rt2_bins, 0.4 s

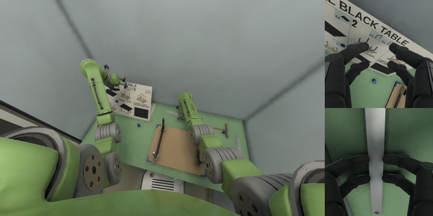R 600 -96 0, 1 -1 -100, -99 14 -1, 19, tips 18 -21 131, 18 14 131, -18 13 130, -18 -23 129. L 606 353 306, 49 -9 -87, 28 -92 26, 33, tips 19 25 146, 18 -25 147, -18 -25 146, -18 25 146. Base. Camera 105 10 831, 56 7 -83, 12 -99 0

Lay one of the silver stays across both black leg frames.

0 125 130 159 129 130 125 246 128 130 127 128 126 127 128 126 126 128 130 126 128 128 128 128 128 128 187 128 128 128 128 128 128 128 128 128 128 128 128 128 128 128
